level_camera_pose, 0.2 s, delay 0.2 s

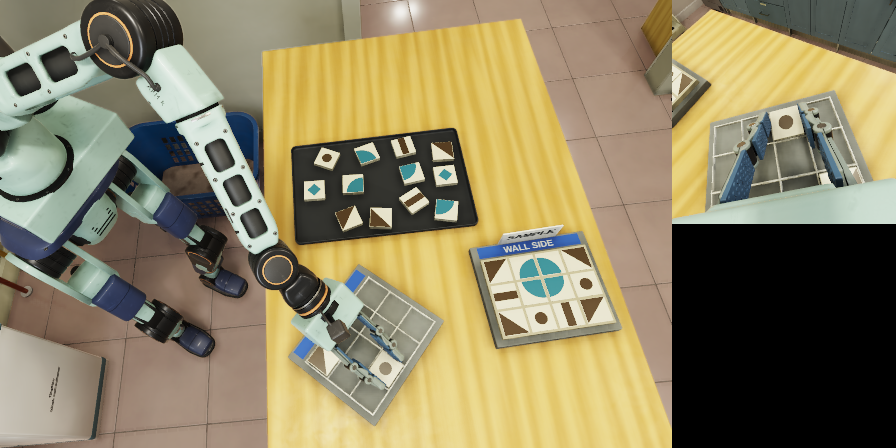R 10 831 128, 57 70 -43, -60 1 -80, 44. Base. Camera 880, -8 90 44, 100 9 0
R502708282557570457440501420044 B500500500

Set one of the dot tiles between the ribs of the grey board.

R502708282557570457440501420055
